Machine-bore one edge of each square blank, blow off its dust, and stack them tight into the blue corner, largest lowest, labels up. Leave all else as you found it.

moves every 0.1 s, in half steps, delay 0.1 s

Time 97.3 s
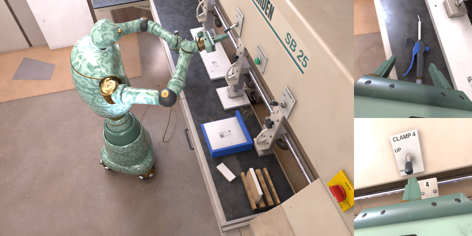C555 R553736554595483525525500403000e475766475 L490842648512582556598500479085e428797665

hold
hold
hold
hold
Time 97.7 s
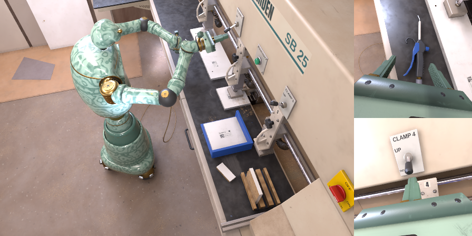C555 R553736554595483525525500403000e475766475 L490842648512582556598500479085e428797665

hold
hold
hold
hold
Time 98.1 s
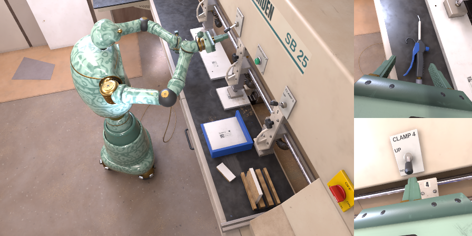C555 R553736554595483525525500403000e475766475 L490842648512582556598500479085e428797665

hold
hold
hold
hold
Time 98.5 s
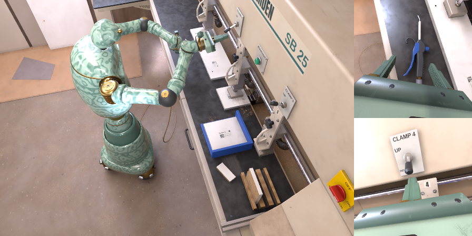C555 R553736554595483525525500403000e475766475 L490842648512582556598500479085e428797665

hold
R493476500
R487452499
R487440499
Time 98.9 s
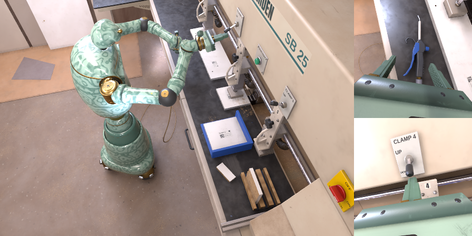C555 R552733554596484525525499403000e475764475 L490842648512582556598500479085e428797665

R492434498
R501440502
R506450501
R507468503
